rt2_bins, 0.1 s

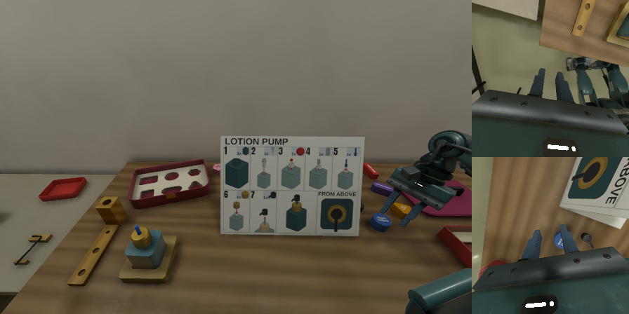R 315 -516 101, -7 29 -95, 96 28 1, 37. L 348 399 214, 0 -1 -100, -27 -96 1, 22. Base. Head -15 34. Camera 114 -23 511, 80 -21 -57, -26 -97 0

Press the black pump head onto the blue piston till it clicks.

0 145 122 124 128 128 128 170 128 128 128 128 128 128 204 128 128 128 128 128
